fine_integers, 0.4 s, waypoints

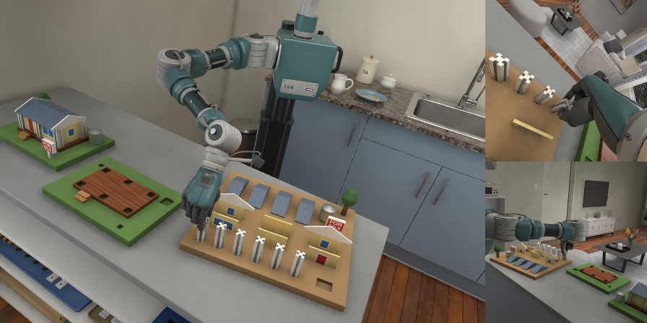R 670 -267 936, 0 -1 -100, 94 -33 1, 7, tips 15 30 124, 16 60 126, 7 43 71, -10 41 63, -22 39 57. Base. Camera 1323 -265 1538, -85 9 -53, 1 99 15
66957,-26679,93648,25569,18070,-32,701,1535,2989,12411,1582,6033,12551,659,4346,7101,-982,4079,6283,-2158,3924,5747,0,0,0

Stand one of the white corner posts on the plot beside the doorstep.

66385,-28091,95757,25658,17966,-49,335,1526,3168,12352,1588,5813,12454,652,4338,7141,-988,4055,6274,-2131,3918,5813,0,8,0
